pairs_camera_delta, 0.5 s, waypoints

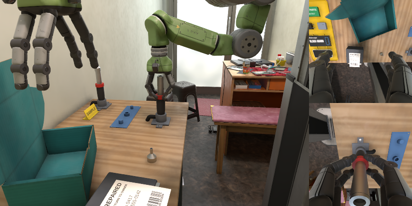R 23 -30 806, 4 93 36, -98 -3 18, 14, tips 19 -15 145, 18 15 145, -18 14 145, -18 -15 145. L -158 -58 366, 3 93 36, 23 -36 91, 126, tips 18 74 147, 18 -74 147, -18 -74 147, -18 74 147. Base. Camera 374, -3 -93 -36

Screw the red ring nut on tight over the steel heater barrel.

R: position x=+0 y=-1 z=-1 rotation rx=+0.2 ry=+6.3 rz=+2.3 grip=-14 thumb thumb_x=+0 thumb_y=+16 thumb_z=-8 index index_x=+2 index_y=-26 index_z=-14 middle middle_x=+2 middle_y=-24 middle_z=-12 ring ring_x=+2 ring_y=+25 ring_z=-13 | L: position x=+1 y=+0 z=+0
